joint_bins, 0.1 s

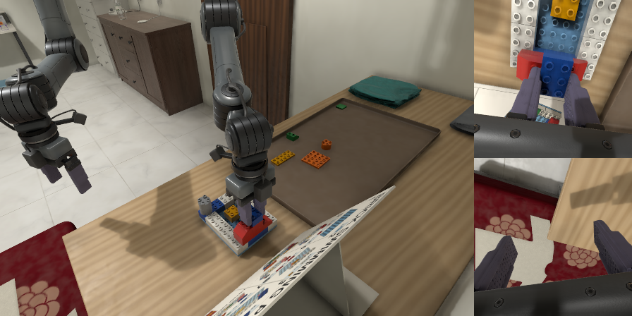R joints 9 -2 -6 87 -8 -97 45, 484 -179 139, 0 0 -100, 50 87 -1, 94. L joints 37 -3 3 39 16 -75 18, 610 251 85, 1 0 -100, -56 83 -1, 30. Torso joints 582. Base. Camera 1018 210 560, -79 3 -61, 10 99 -7

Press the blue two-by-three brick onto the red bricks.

128 128 128 128 128 128 128 255 130 128 128 127 128 127 128 112 128 128 128 128
